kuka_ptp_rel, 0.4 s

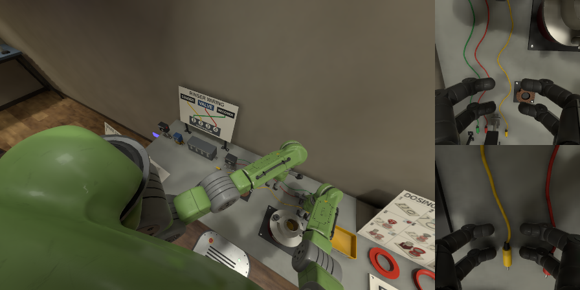R joints 11 7 23 53 149 99 139, 508 -278 -3, 0 0 -100, 100 0 0, 32, tips 18 -24 130, 18 24 130, -18 24 130, -18 -24 130. L joints -32 1 74 20 38 -115 70, 496 -58 177, 1 0 -100, -100 0 -1, 31, tips 18 24 130, 18 -24 130, -18 -23 130, -18 23 131. Torso joints 834. Base. Camera 99 35 872, 52 30 -80, 50 -87 0

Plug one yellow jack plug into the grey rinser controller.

R: PTP_REL {A1 -0.04, A2 0.07, A3 -0.25, A4 -0.12, A5 0.16, A6 -0.37, A7 0.21}
R: GRIP(20.1)
R: SET_thumb({thumb_x 0.0, thumb_y 7.3, thumb_z -0.6})
R: SET_index({index_x 0.0, index_y -5.1, index_z -0.8})
R: SET_middle({middle_x 0.0, middle_y -5.1, middle_z -0.7})
R: SET_ring({ring_x 0.0, ring_y 5.7, ring_z -0.6})
L: PTP_REL {A1 0.02, A2 0.15, A3 -0.14, A4 -0.06, A5 -0.01, A6 0.04, A7 -0.04}
L: GRIP(31.3)
